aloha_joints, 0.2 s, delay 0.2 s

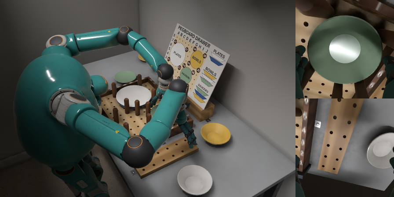R joints 67 84 -47 115 -83 95 -72, 393 -326 158, -1 0 -100, 50 -87 0, 126, tips 0 -88 137, 12 88 138, -12 87 138. L joints 107 17 -91 73 -77 76 13, 449 -92 81, 1 1 -100, 47 -88 -1, 126, tips 0 79 143, 12 -77 145, -12 -76 145. Torso joints 482. Base. Camera 32 -1028 974, 26 74 -62, 94 -34 -2
[1.867, 0.295, -1.583, 1.275, -1.353, 1.328, 0.233, 1.00, 0.000, 0.079, 0.143, 0.012, -0.077, 0.145, -0.012, -0.076, 0.145, 1.174, 1.469, -0.828, 2.010, -1.441, 1.662, -1.259, 1.00, 0.000, -0.088, 0.137, 0.012, 0.088, 0.138, -0.012, 0.087, 0.138, 0.482, 0.000, 0.000, 0.000]

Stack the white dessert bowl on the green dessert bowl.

[1.922, 0.354, -1.542, 1.321, -1.310, 1.385, 0.235, 1.00, 0.000, 0.083, 0.141, 0.012, -0.082, 0.142, -0.012, -0.082, 0.142, 1.100, 1.544, -0.834, 1.893, -1.459, 1.606, -1.188, 1.00, 0.000, -0.087, 0.139, 0.012, 0.088, 0.138, -0.012, 0.088, 0.138, 0.482, 0.000, 0.000, 0.000]
